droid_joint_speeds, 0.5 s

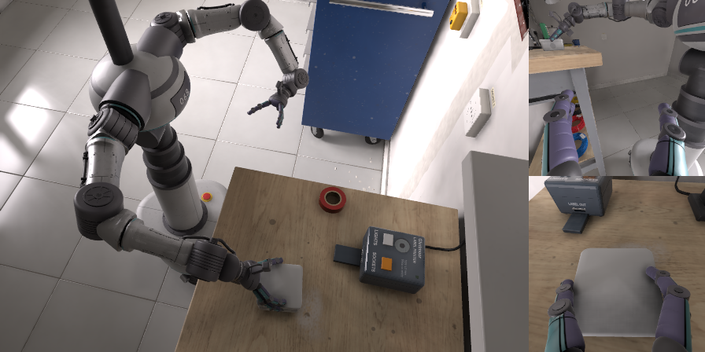R joints 131 69 39 72 126 34 -118, 459 -420 947, 77 13 -63, 20 -98 5, 81, tips 0 -52 95, 8 35 98, -8 47 96. L joints 101 29 29 79 35 -80 -57, 317 73 866, -35 -93 -7, -93 35 -12, 83, tips 0 50 96, 8 -49 97, -8 -49 97. Torso joints 240. Camera 483 -676 1732, -12 54 -84, 97 22 0

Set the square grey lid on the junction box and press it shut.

[-0.04, 0.00, 0.02, -0.02, 0.03, -0.02, -0.03, 0.21, 0.000, 0.006, 0.000, 0.000, 0.000, 0.000, 0.000, 0.005, -0.002, 0.00, 0.00, 0.00, 0.00, 0.00, 0.00, 0.00, 0.00, 0.000, 0.000, 0.000, 0.000, 0.000, 0.000, 0.000, 0.000, 0.000, 0.000]
